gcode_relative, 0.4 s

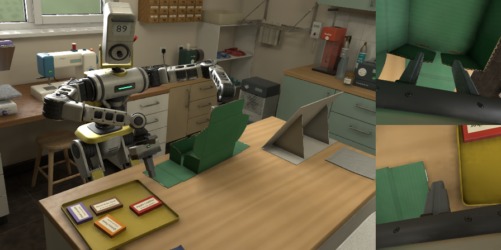R 539 -182 43, 47 1 -88, 2 -100 0, 0. L 515 238 86, 2 -7 -100, -100 -2 -2, 52. Base. Camera 1402 -933 756, -63 67 -40, 70 71 8

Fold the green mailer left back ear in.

T1 G91 G1 X1.0 Y-1.1 Z-4.0
T2 G91 G1 X-0.2 Y0.4 Z0.0 A0.0 B0.0 C0.0 S52.7
